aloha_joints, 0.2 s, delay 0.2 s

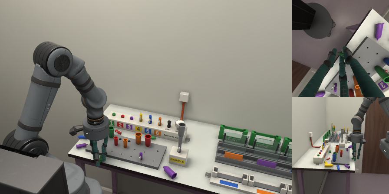R joints -73 95 22 132 -8 31 -14, 359 47 842, 0 0 -100, 28 96 0, 27. Torso joints 700. Base. Camera -390 -394 1641, 82 27 -50, 32 -95 2
[-1.278, 1.666, 0.381, 2.297, -0.133, 0.541, -0.251, 0.21, 0.700, 0.000, 0.000, 0.000]

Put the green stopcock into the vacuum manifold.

[-1.198, 1.543, 0.334, 2.197, -0.182, 0.712, -0.687, 0.11, 0.700, 0.000, 0.000, 0.000]
